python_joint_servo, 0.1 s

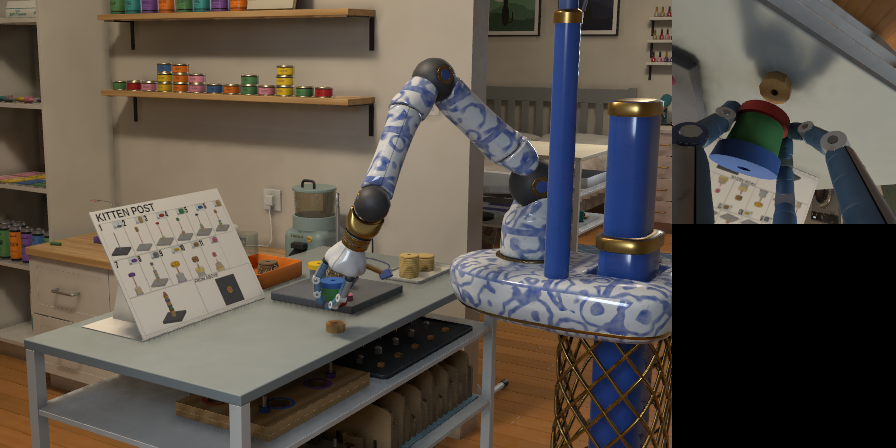R joints -43 40 26 111 -71 43 33, 364 387 75, 45 -1 -89, 3 100 0, 39, tips 0 -60 149, 9 6 147, -9 7 147. Torso joints 510. Base. Camera -749 2000 620, 55 -81 -19, -83 -56 0
arm.servo_j([-0.749, 0.704, 0.459, 1.940, -1.239, 0.755, 0.572])
arm.gripper.move(0.039)
arm.move_thumb(0.000, -0.060, 0.149)
arm.move_index(0.009, 0.006, 0.147)
arm.move_middle(-0.009, 0.007, 0.147)
torso.move(0.510)
base.move(0.000, 0.000, 0.000)

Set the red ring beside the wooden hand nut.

arm.servo_j([-0.783, 0.722, 0.419, 1.972, -1.325, 0.715, 0.685])
arm.gripper.move(0.024)
arm.move_thumb(0.000, -0.055, 0.149)
arm.move_index(0.008, 0.002, 0.145)
arm.move_middle(-0.008, 0.003, 0.146)
